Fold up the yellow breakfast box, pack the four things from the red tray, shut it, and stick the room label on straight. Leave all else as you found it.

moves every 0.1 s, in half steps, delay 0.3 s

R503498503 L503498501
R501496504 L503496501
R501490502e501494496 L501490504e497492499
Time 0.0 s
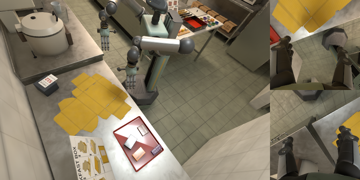C554 R463689503500600499516499401126t500425645i523574647m500574647r477574647e488616573 L519696413499600500483500599126t500576645i523426647m500426647r477426647e594613417

R503482501e499484496 L501482504e497482499
R503474503e499476498 L503474501e497474497
R501468504e499470498 L503466501e497470497
R501462502e501464496 L501460504e497464499
R503454501e503458495 L501452504e496456501
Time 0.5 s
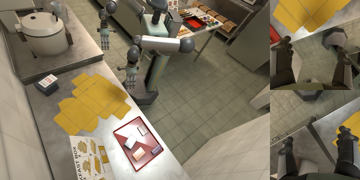C554 R463687503501600500516500401126t500425645i523574647m500574647r477574647e488614573 L519694413499600500483500599126t500576645i523426647m500426647r477426647e594611417

R503446503e505456494 L503446503e497452503
R503450503e503456495 L503450501e497456503
R503454503e503458495 L501452502e496456501
R501458504e501462496 L501458504e496460499
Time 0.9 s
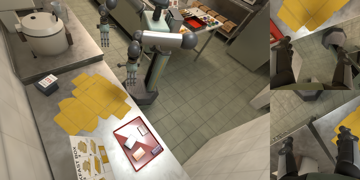C554 R463678503500600500516500401126t500425645i523574647m500574647r477574647e489606573 L519685413499600500483500599126t500576645i523426647m500426647r477426647e594603418

R501458502e501462496 L501458502e497460499
R503460501e499462496 L503460501e497460497
R503460503e499460496 L503460503e497460497
R503456503e501458497 L501456504e497458499
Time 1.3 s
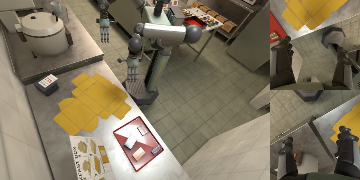C554 R463668503500600500516500401126t500425645i523574647m500574647r477574647e489596573 L519675413499600500484500599126t500576645i523426647m500426647r477426647e594593418

R501458504e501460496 L501456504e496458499
R501458504e501462496 L503456503e496460499
R503460501e501462496 L503458501e497462499
R503460501e499462496 L501460502e497460499
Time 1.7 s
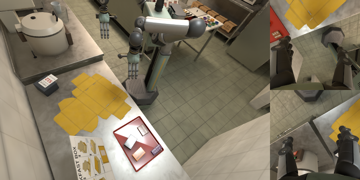C554 R463659503500600500516500401126t500425645i523574647m500574647r477574647e489587572 L519666413499600500483500599126t500576645i523426647m500426647r477426647e594584418

R503460503e499462496 L501460504e495460497
R501458504e501460497 L503458503e496460499
R501458504e501460496 L503458503e497460499
R503456503e501462496 L503456503e497458499
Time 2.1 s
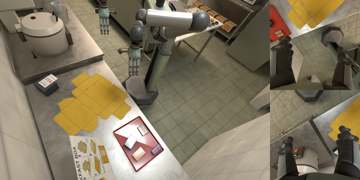C554 R463650503500600500516499401126t500425645i523574647m500574647r477574647e489578572 L519657413499600500484500599126t500576645i523426647m500426647r477426647e594575418

R503458503e499460496 L501456502e496458499
R503460503e501462496 L501458502e496460499
R501460502e501464496 L503460503e497462497
R503460501e499462496 L503460503e497460497
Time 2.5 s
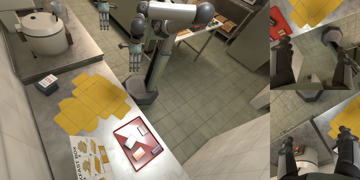C554 R463641503501600500516499401126t500425645i523574647m500574647r477574647e489569572 L519648413499600500483500599126t500576645i523426647m500426647r477426647e594566418

R503456503e501458496 L503456503e496458499
R503458503e501460497 L503458503e496460499
R503458503e501460496 L501456504e496460499
R501458504e499462496 L501458504e496458499
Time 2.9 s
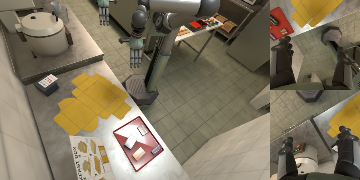C554 R463632502501600500516499401126t500425645i523574647m500574647r477574647e489560572 L519639413499600500483500599126t500576645i523426647m500426647r477426647e594557418

R501458504e499462496 L501458502e496460499
R503460503e499460496 L503458501e495460497
R503460503e499460496 L503458503e497460497
R503462503e497462497 L503462503e497462497
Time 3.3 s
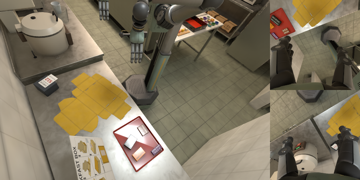C554 R463624503500600500516499401126t500425645i523574647m500574647r477574647e489551572 L519631413499600500483500599126t500576645i523426647m500426647r477426647e594548418

R503468503e495466497 L503468503e496464493
R501476504e497474497 L501476504e494474495
R501484504e499484496 L501484504e495484497
hold
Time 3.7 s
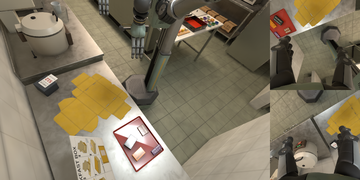C554 R463615503501600500516500401126t500425645i523574647m500574647r477574647e489542573 L519621413499600500483500599126t500576645i523426647m500426647r477426647e594540418

hold
hold
R503496503
hold
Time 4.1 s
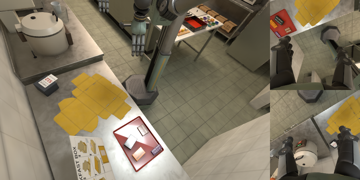C554 R463611503501600500516500401126t500425645i523574647m500574647r477574647e488538573 L518618413499600500484500599126t500576645i523426647m500426647r477426647e594536417

hold
L503498501
L502502499501494502500
L501506497501488504500
L501510496503484503500
L500516494504478505500
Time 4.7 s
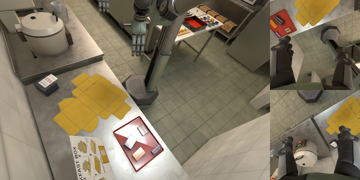C554 R463611503501600500516500401126t500425645i523574647m500574647r477574647e488538573 L519618413499600500483500599126t500576645i523426647m500426647r477426647e594536417

L500522492504472507500e508522485
L498526492506468506500e510524484
L496532493509462508500
L494538494511458507500
